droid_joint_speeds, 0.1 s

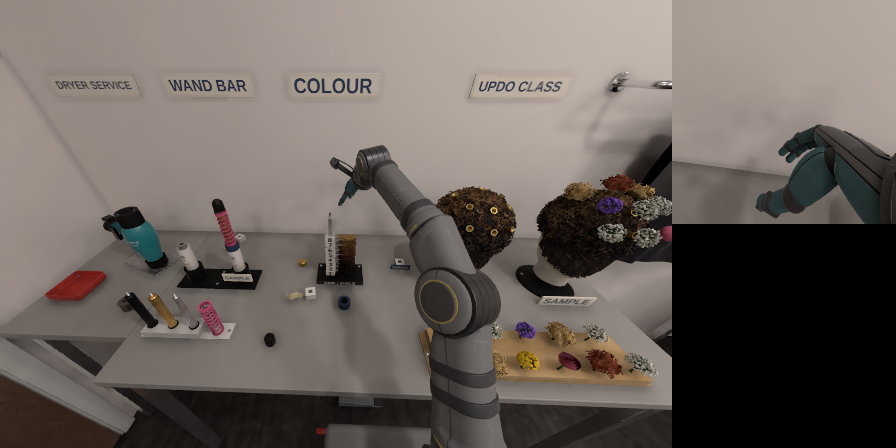R joints 8 36 40 48 -30 59 55, 645 155 240, 15 47 -87, 93 -36 -4, 52, tips 12 7 105, 18 71 106, 3 72 106. Torso joints 347. Base. Camera 28 162 576, 82 3 -58, 3 -100 0

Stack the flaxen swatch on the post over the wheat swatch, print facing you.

[-0.01, -0.02, -0.01, 0.02, -0.01, 0.00, 0.05, 0.35, 0.000, 0.000, 0.000, 0.000, 0.000, 0.000, 0.000, 0.000, 0.000, 0.000, 0.000, 0.000, 0.00]
